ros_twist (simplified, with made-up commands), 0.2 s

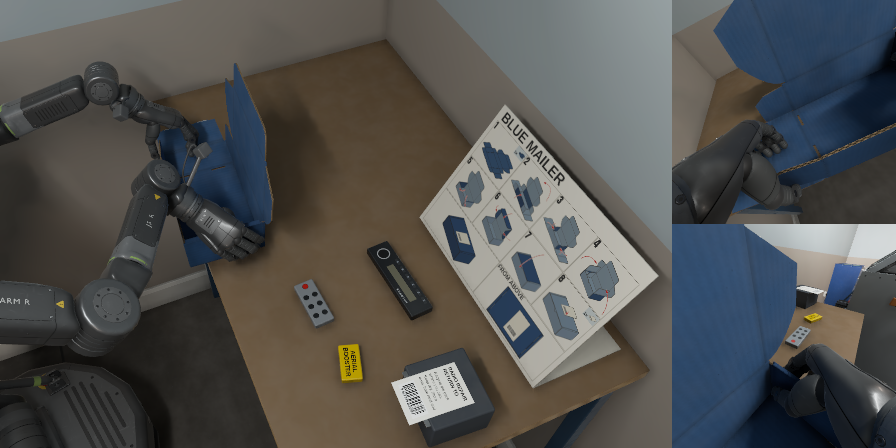R 591 -184 895, 54 -3 -84, 7 -99 8, 3, tips 20 40 123, 21 61 126, 4 56 125, -12 51 120, -28 54 109. L 579 128 884, -8 -24 -97, -97 25 2, 56, tips 15 -11 124, 21 -82 125, 4 -82 125, -12 -83 122, -28 -85 109. Base. Camera 243 -923 1941, 38 50 -78, 80 -60 0

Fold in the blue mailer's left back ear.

right_twist: {linear: {x: 0.000, y: 0.000, z: 0.000}, angular: {x: 0.00, y: 0.00, z: 0.00}}
right_gripper: {position: 0.000}
right_thumb: {thumb_x: -0.005, thumb_y: 0.000, thumb_z: 0.000}
right_index: {index_x: 0.000, index_y: 0.000, index_z: 0.000}
right_middle: {middle_x: 0.000, middle_y: 0.000, middle_z: 0.000}
right_ring: {ring_x: -0.003, ring_y: 0.007, ring_z: 0.004}
right_little: {little_x: 0.000, little_y: 0.000, little_z: 0.000}
left_twist: {linear: {x: 0.085, y: -0.129, z: 0.000}, angular: {x: 0.00, y: 0.00, z: 0.00}}
left_gripper: {position: 0.055}
left_thumb: {thumb_x: 0.000, thumb_y: 0.000, thumb_z: 0.000}
left_index: {index_x: 0.000, index_y: 0.000, index_z: 0.000}
left_middle: {middle_x: 0.000, middle_y: 0.000, middle_z: 0.000}
left_ring: {ring_x: 0.000, ring_y: 0.000, ring_z: 0.000}
left_little: {little_x: 0.000, little_y: 0.000, little_z: 0.000}
cmd_vel: {linear: {x: 0.000, y: 0.000}, angular: {z: 0.00}}
